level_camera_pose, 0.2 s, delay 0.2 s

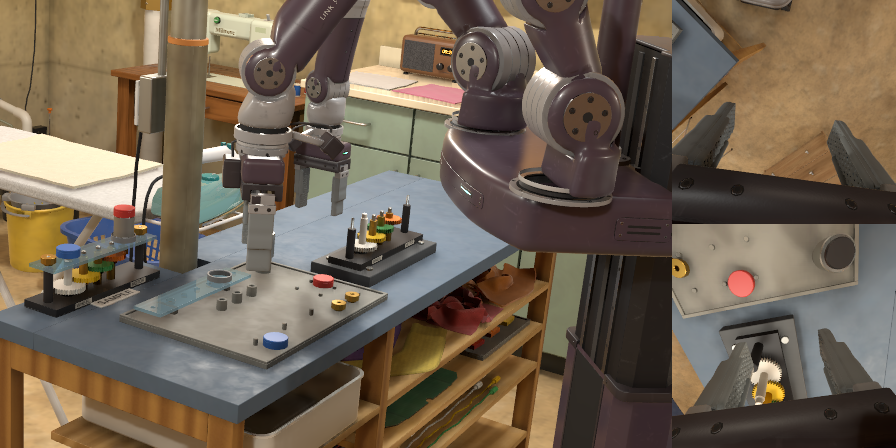R 16 572 2018, 1 100 0, -86 1 51, 67. L -64 437 1323, 0 100 0, 13 0 -99, 94. Base. Camera 712, 2 29 96, 100 -8 0
R504643754501600500414501551067 L484609581500600500513500401094 B500500500

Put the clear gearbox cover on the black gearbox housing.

R486647737500600499414501551067
